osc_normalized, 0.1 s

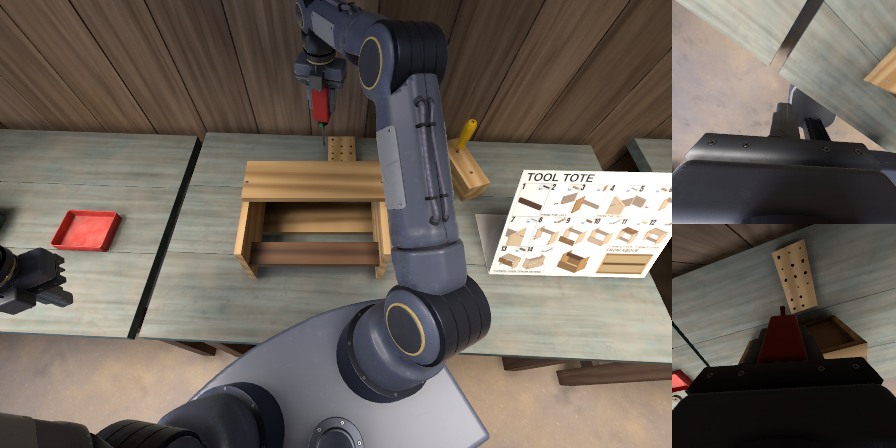R 634 -302 270, 0 -1 -100, -66 -75 0, 42. L 388 321 282, 0 0 -100, 0 -100 0, 0. Base. Head -27 61. Camera 33 -30 827, 43 -22 -87, -46 -89 0

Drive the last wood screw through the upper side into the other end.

[0.019, -0.071, -0.087, 0.000, 0.000, 0.000, 0.42, 0.000, 0.000, 0.000, 0.000, 0.000, 0.000, 1.00, 0.000, 0.000, 0.000, 0.000, 0.000]
